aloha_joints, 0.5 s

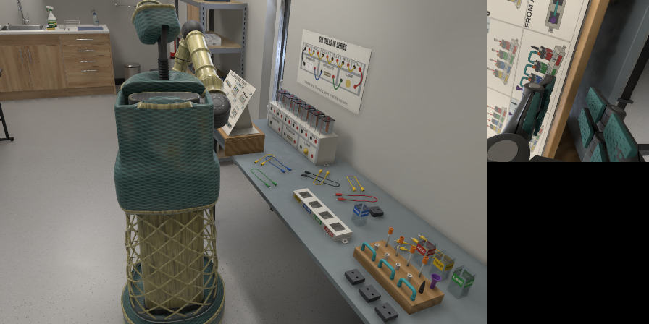R joints 126 -6 23 125 -81 -90 -91, 560 -235 129, 16 -95 -27, -5 26 -96, 44. Torso joints 628. Base. Camera -1515 -2 957, 86 -20 -46, -20 -98 5
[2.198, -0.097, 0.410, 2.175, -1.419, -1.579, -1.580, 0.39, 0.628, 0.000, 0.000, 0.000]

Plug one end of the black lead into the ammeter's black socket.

[2.345, 0.072, 0.497, 2.142, -1.247, -1.558, -1.711, 0.28, 0.629, 0.000, 0.000, 0.000]
